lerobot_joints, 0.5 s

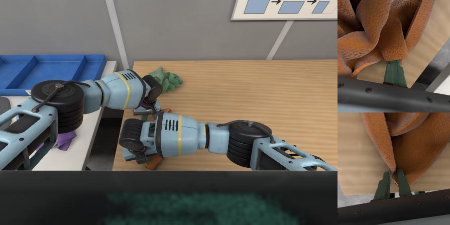R joints 63 -4 -91 80 53 -88 74, 331 95 823, 3 -4 -100, 21 -98 5, 17. L joints 82 4 -110 49 85 -78 -114, 516 121 819, -8 25 -96, -27 92 27, 0. Torso joints 515. Base. Head 0 52. Camera 89 0 1433, 62 0 -79, 0 -100 0
{"right_j1.pos": 63.3, "right_j2.pos": -4.0, "right_j3.pos": -90.9, "right_j4.pos": 80.4, "right_j5.pos": 53.5, "right_j6.pos": -88.4, "right_j7.pos": 73.8, "right_grip.pos": 16, "left_j1.pos": 81.8, "left_j2.pos": 4.3, "left_j3.pos": -109.9, "left_j4.pos": 48.8, "left_j5.pos": 84.8, "left_j6.pos": -78.0, "left_j7.pos": -114.2, "left_grip.pos": 0, "t1.pos": 515.4, "forward.pos": 0.0, "left.pos": 0.0, "turn_left.pos": 0.0, "pan.pos": 0.0, "tilt.pos": 52.0}

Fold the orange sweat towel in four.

{"right_j1.pos": 63.3, "right_j2.pos": -4.0, "right_j3.pos": -90.8, "right_j4.pos": 80.4, "right_j5.pos": 53.5, "right_j6.pos": -88.4, "right_j7.pos": 73.8, "right_grip.pos": 12, "left_j1.pos": 81.8, "left_j2.pos": 4.1, "left_j3.pos": -109.9, "left_j4.pos": 48.4, "left_j5.pos": 84.8, "left_j6.pos": -78.0, "left_j7.pos": -114.3, "left_grip.pos": 4, "t1.pos": 515.4, "forward.pos": 0.0, "left.pos": -0.1, "turn_left.pos": 0.0, "pan.pos": 0.0, "tilt.pos": 52.0}
